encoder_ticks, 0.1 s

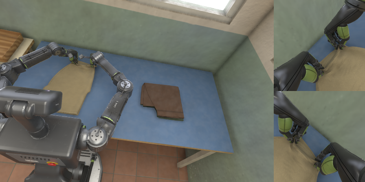R joints 90 21 -91 67 -108 52 -140, 666 -52 31, 2 14 -99, 97 25 5, 3, tips 17 34 125, 22 51 126, 9 53 126, -13 48 122, -28 49 109. L joints 84 24 -80 66 75 -55 22, 661 71 31, -1 -13 -99, -92 40 -4, 0, tips 15 -38 124, 22 -52 126, 5 -54 125, -13 -47 121, -28 -49 110. Torso joints 269. Base. Camera -197 -277 983, 58 -11 -81, 6 -98 18
3070,2287,1010,2806,821,2635,456,3,17,34,125,22,51,126,9,53,126,-13,48,122,-28,49,109,3005,2319,1136,2798,2898,1424,2301,0,15,-38,124,22,-52,126,5,-54,125,-13,-47,121,-28,-49,110,269,0,0,2048

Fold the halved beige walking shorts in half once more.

3090,2300,1015,2835,818,2651,474,1,21,75,102,18,25,113,5,38,119,-12,48,121,-28,50,109,3022,2330,1144,2826,2890,1407,2325,0,20,-78,101,17,-25,112,5,-43,120,-13,-48,121,-28,-50,110,269,0,0,2048
